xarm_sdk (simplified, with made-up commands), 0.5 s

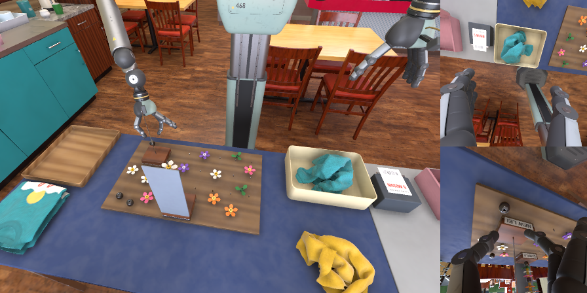R 400 -408 95, 35 19 -92, -41 91 3, 44, tips 0 -35 145, 23 102 129, 0 26 146, -23 102 129. L 468 354 439, 0 0 -100, 0 -100 0, 126, tips 0 76 145, 23 -74 147, 0 -74 147, -23 -74 147. Base. Camera 1045 -38 718, -69 -7 -72, -10 99 0
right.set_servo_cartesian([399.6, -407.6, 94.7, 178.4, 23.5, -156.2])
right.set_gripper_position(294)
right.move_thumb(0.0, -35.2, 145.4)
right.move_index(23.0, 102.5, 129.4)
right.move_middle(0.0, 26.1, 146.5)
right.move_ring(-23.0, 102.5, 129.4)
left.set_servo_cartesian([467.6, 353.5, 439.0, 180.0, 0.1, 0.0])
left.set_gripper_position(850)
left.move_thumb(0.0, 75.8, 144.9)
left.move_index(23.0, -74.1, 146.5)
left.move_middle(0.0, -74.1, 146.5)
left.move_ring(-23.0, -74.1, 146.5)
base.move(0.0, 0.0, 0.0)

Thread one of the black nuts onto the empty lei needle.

right.set_servo_cartesian([386.9, -440.2, 66.4, 178.1, 28.6, -151.1])
right.set_gripper_position(203)
right.move_thumb(0.0, -26.2, 144.5)
right.move_index(23.0, 102.4, 128.4)
right.move_middle(0.0, 17.5, 144.9)
right.move_ring(-23.0, 102.4, 128.4)
left.set_servo_cartesian([468.3, 353.2, 438.8, 180.0, 0.1, 0.0])
base.move(0.0, 0.1, 0.0)
